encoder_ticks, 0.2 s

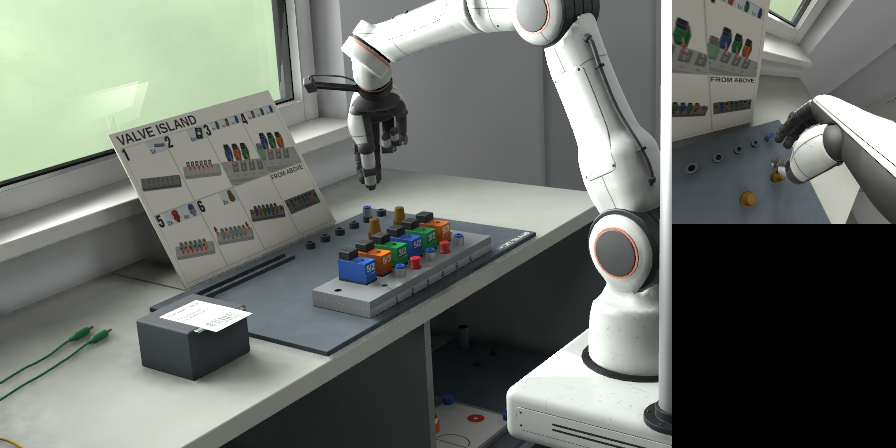R joints 12 18 89 -47 57 41, 695 -206 119, -2 0 -100, 61 -79 -1, 27, tips 21 43 176, 34 91 178, 9 91 178, -14 57 94, -30 55 84. Torso joints 403. Base. Camera -564 1422 656, 61 -74 -29, -78 -62 -8
2183,2257,3060,1516,2691,2519,27,21,43,176,34,91,178,9,91,178,-14,57,94,-30,55,84,403,0,0,2048

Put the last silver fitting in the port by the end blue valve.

2222,2308,3004,1574,2624,2439,27,21,42,177,34,90,178,9,91,178,-14,57,93,-30,55,84,403,0,0,2048
